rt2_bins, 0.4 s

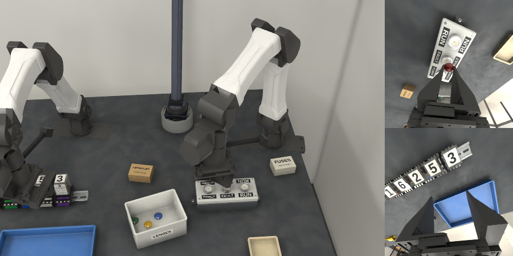R 399 -292 118, -4 1 -100, 9 100 0, 75. L 304 171 83, 4 -4 -100, 95 32 3, 21. Camera 1069 170 969, -73 -8 -68, -10 99 -1

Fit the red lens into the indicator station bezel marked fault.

0 128 128 128 128 128 128 0 125 127 122 131 134 144 188
